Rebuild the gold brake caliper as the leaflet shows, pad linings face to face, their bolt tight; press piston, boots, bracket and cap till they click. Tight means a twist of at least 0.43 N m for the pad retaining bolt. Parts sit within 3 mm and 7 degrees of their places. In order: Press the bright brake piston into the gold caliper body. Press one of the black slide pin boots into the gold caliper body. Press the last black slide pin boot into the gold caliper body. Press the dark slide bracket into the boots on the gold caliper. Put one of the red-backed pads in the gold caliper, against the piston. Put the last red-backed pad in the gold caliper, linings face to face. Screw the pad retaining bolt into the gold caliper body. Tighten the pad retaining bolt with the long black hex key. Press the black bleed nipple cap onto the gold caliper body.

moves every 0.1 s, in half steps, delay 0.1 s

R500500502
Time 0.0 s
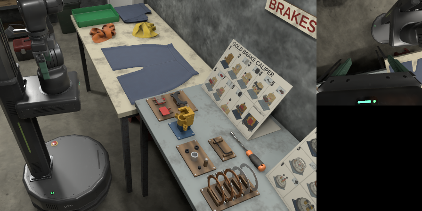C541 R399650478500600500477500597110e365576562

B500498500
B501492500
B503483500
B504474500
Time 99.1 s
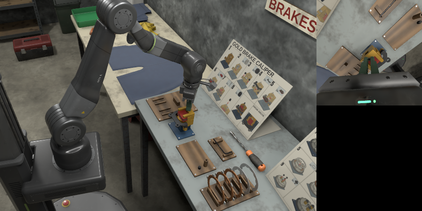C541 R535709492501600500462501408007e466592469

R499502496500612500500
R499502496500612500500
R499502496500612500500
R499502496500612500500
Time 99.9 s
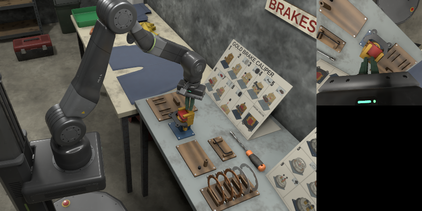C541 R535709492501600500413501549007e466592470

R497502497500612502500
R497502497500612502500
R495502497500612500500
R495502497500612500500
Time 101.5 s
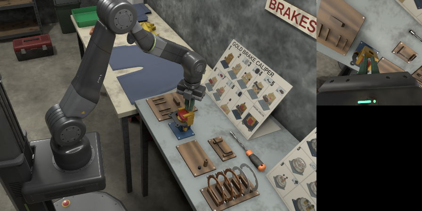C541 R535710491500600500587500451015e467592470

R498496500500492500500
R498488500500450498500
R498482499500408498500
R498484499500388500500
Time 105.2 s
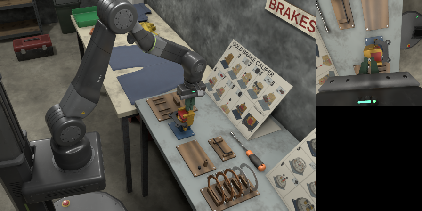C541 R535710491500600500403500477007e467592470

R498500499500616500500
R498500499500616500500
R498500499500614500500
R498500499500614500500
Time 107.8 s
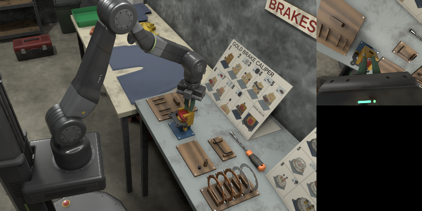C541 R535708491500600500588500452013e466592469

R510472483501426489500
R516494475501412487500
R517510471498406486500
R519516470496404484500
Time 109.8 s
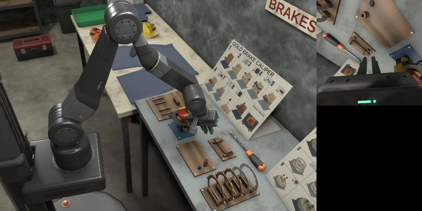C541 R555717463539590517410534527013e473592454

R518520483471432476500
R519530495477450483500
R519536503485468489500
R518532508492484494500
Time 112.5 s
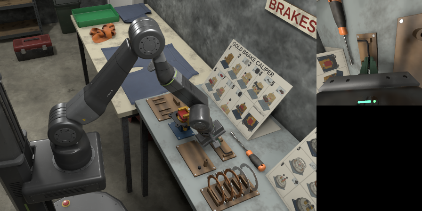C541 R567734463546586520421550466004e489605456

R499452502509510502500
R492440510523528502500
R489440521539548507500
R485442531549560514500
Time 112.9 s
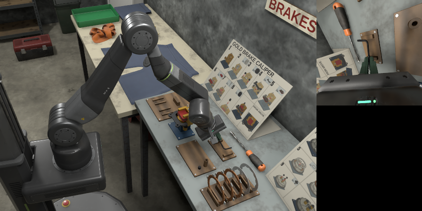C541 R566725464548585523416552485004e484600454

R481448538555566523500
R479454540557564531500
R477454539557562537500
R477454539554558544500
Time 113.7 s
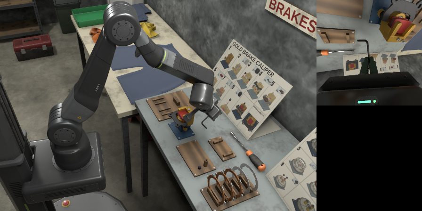C541 R557704482530579553440473575004e472591451

R472450544557528568500
R473454540554518567500
R475462533549510562500
R483494521537504546500
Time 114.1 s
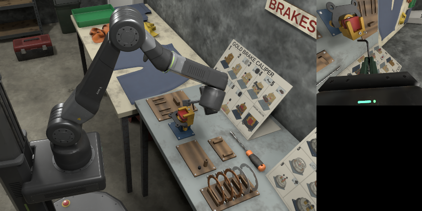C541 R551694491506562578481424562004e476593447

R488524511522502530500
R495534505512500514500
R497528503
R496516501500500500500
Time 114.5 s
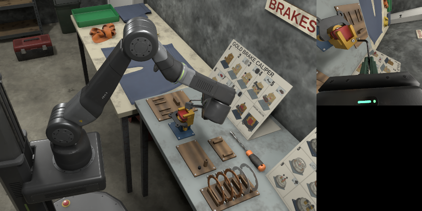C541 R550698493497550587498413550004e485600445

hold
hold
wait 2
R500504500
R500510500
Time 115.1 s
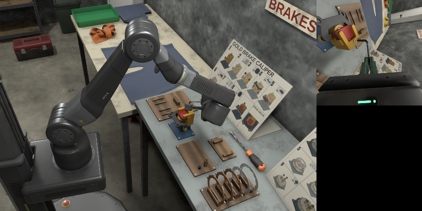C541 R549699493497550587498413550004e487601445

R500512500498500500500
R498508500
R498508500
R498508500
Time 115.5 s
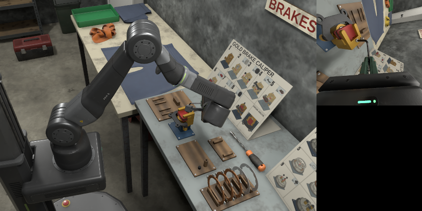C541 R550702493497551586498414551004e488602445

hold
hold
R499502494500510498500
R499502490500518498500
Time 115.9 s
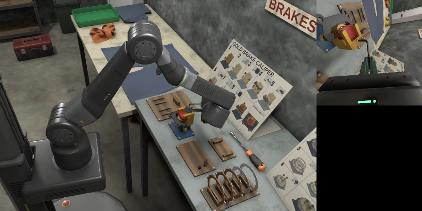C541 R550703493497550586499414550004e489603445

R499500488500520498500
R499502488498522499500
R498502486498524499500
R496500484498524500500
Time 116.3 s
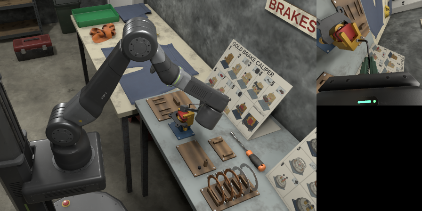C541 R550703492511550586506413550004e485600444

R496500484499522502500
R496500484499522502500
R494500483499524502500
R494500483499524502500
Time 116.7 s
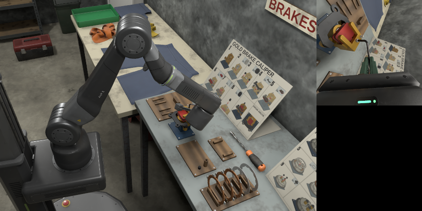C541 R550703489525550583513413548004e481597443

R494500483500522502500
R492500484500522502500
R492500485499516504500
hold
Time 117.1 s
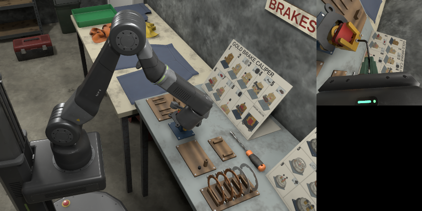C541 R549703487538549578519413545004e477594442

R494500491499502504500
hold
hold
R493500489499508504500
R492500485499512504500
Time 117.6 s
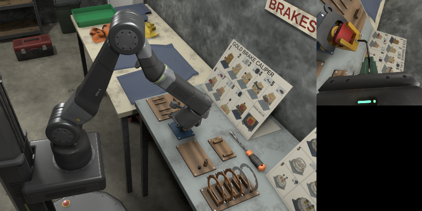C541 R549703487538550578520413545004e476593442

R492500485499510504500
R493502487
hold
hold
R494502493499494504500
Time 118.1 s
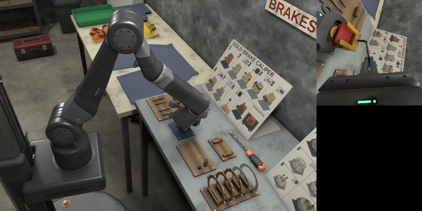C541 R549703487541550576521413545004e475593442

R495502497499484504500
R496500501499480504500
R497500503499480504500
R498496500500486502500
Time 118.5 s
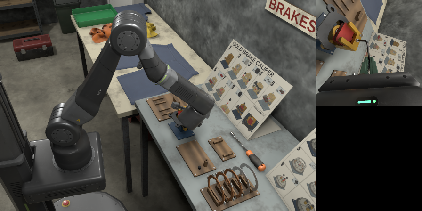C541 R550703488532550580518414547004e478594442

R498490499
R498486499
R498486499
R498486500
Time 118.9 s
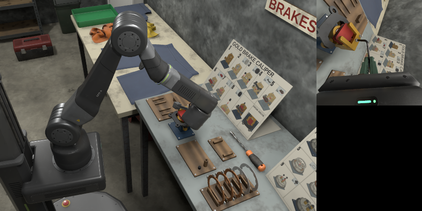C541 R549701488528550582516414548004e478595442

R498488500
R498492500
hold
hold
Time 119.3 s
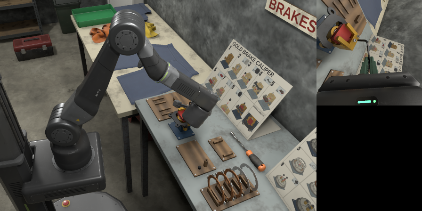C541 R550699488528550582516414548004e477593442

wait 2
R498482499504486491500
R499470496507468480500
R503484489510448465500
R504506484508432450500
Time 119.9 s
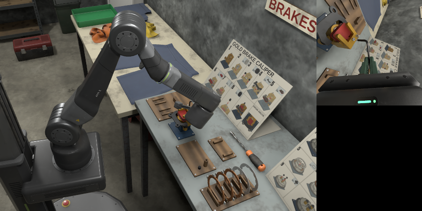C541 R549696488522546586504412547004e478594441

R505524478504428443500
R506532474497428439500
R507538471490430436500
R509542471483436434500
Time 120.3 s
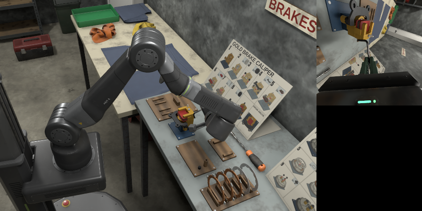C541 R551700483492542591447421531004e492606438

R513544470478442429500
R517544469473446426500
R523544467466452424500
R525544467461460421500
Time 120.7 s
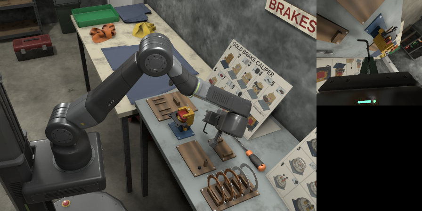C541 R555710476480563575407464505004e496610441

R528544464457468420500
R530540465455474419500
R533536467455482421500
R529532470458490426500
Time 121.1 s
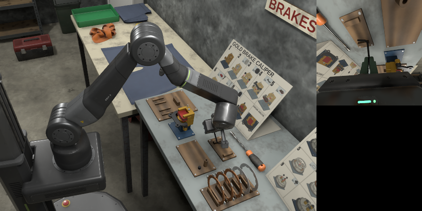C541 R561720468508587549404520481004e489603447

R521536478469496442500
R511540485478500462500
R504536491488502478500
R499526496495502489500
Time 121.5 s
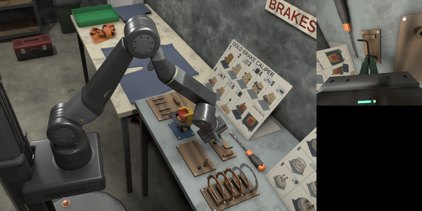C541 R566728463544585529421552467004e487602451

R498522499
R498518500
R498510500
hold
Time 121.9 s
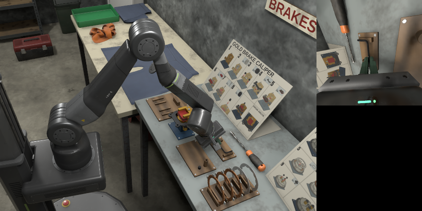C541 R567734463548583527424555466004e490604452

hold
R498498499500500500510
hold
hold
hold
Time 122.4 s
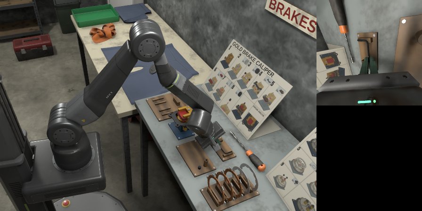C541 R567734463548583527424555466004e490605452

hold
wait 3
R488482495
R479464489500502502511
R467454477502512508500
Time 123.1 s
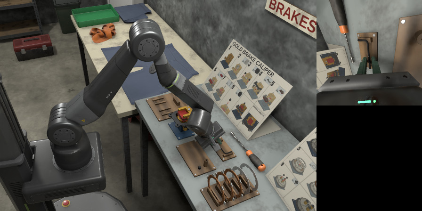C541 R566733463548583527424555466014e489603451

R463456468504522516500
R460468455504534524500
R459482442502544532500
R459490438501548537500
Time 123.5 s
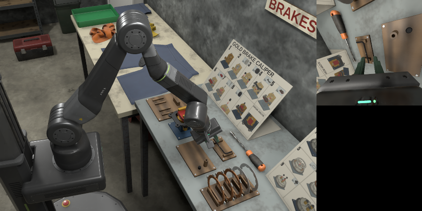C541 R558724455542588522414546480025e480596449

R459492438497548538500
R458490439493548539500
R458490439491546537500
R462498448492538533500
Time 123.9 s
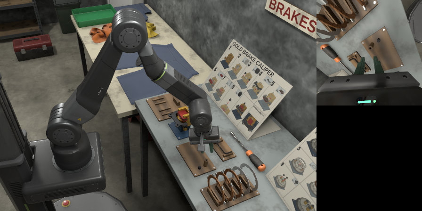C541 R550722442521597509403520514025e478594447

R470512462491530529500
R482526480493520520500
R492536494496510509500
R496534499
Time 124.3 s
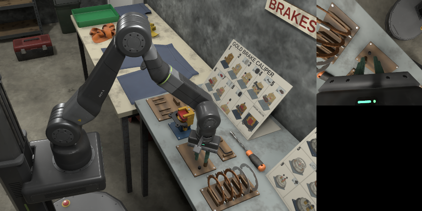C541 R543725433501600500407501536025e482597445

R496526501
R498514500
hold
hold
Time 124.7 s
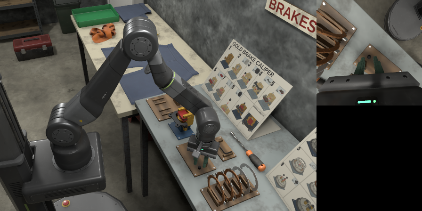C541 R543731433500600500407500537025e486600445

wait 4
R499498502
hold
hold
hold
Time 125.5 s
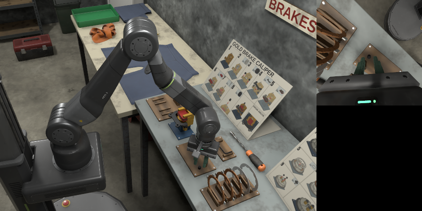C541 R543731433500600500407500537025e486600445

R500508502
R500516502500500502500
R500524502
R498524500
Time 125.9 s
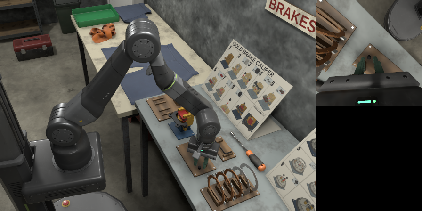C541 R544733434499600500407499537025e487601446

R498516500
hold
R498498500
R498498500500500498475
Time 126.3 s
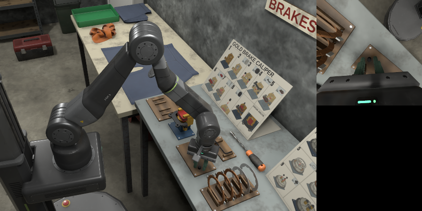C541 R544736434499600500407499537025e490604446

R498498500
hold
hold
hold
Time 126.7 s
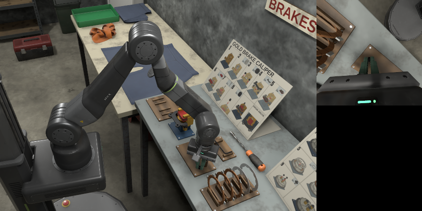C541 R544736434500600500407500537007e489603446

hold
R498472499
R497446503500496500500
R494432526500488500500
R491430554500478500500
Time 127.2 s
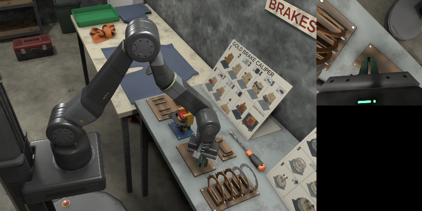C541 R543730434500600500407500536007e486600446

R487436580500472500500
R485448595500468500500
R484454601500466502500
R484454599502466501500
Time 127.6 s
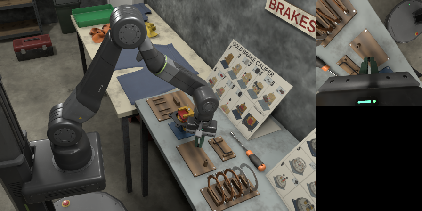C541 R541717450500600499401500517007e475593453

R484452599502466500500
R482454600502466500500
R482454600500468500500
R484454599500468500500
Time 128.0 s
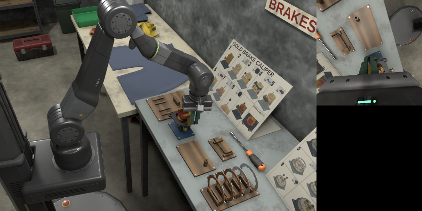C541 R538707472500600500400500490007e467590460

R485456595502468500500
R485464586502470501500
R489494561500478502500
R494526533500486500500
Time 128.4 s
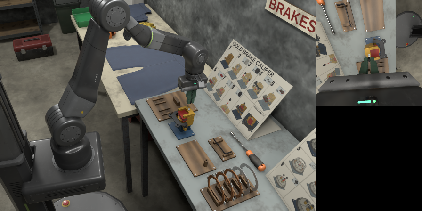C541 R535698493500600500406500467007e461589467

R497536511502492500500
R498530500
R497516497
hold
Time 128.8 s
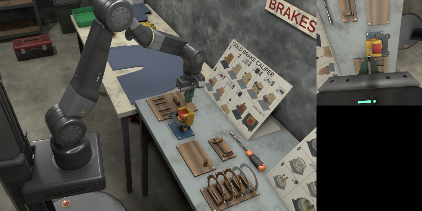C541 R534704497499600500408500460007e464591471

R498498499
hold
hold
hold
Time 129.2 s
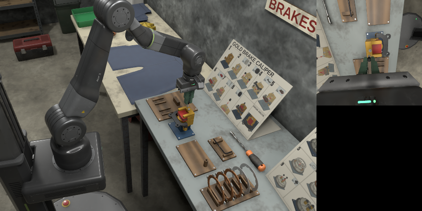C541 R534705497500600500408500460010e464591471

hold
hold
R499498496
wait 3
R496506499
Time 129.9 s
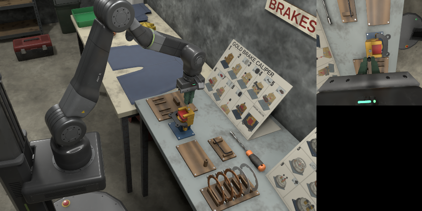C541 R534705497500600500408500460011e464591471

R496512501
R498512500500502498500
R500510498
R498510499500500500500
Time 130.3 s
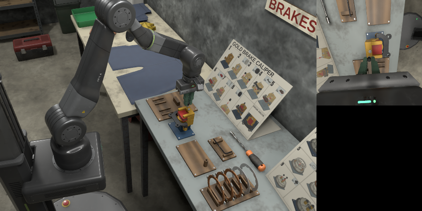C541 R534707497500600500408500461011e465592471

R498514499
R497518497
R497516497
R497518497
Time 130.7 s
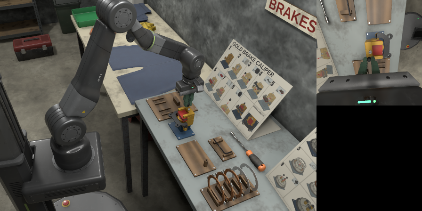C541 R534709497500600500408501461011e466592472

R497522497
R497524497
hold
hold
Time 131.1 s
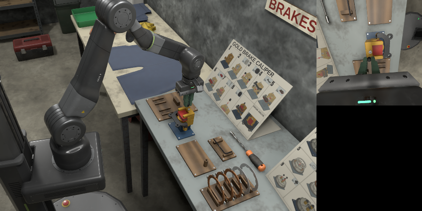C541 R534709497501600500408501461011e466593472

R497512497499500502515
R497502497
R497498497
hold
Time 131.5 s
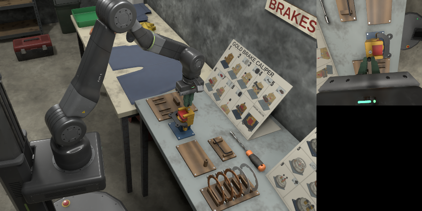C541 R534709497500600500408500460012e466593472

hold
hold
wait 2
R498478499
R497456495500500500540
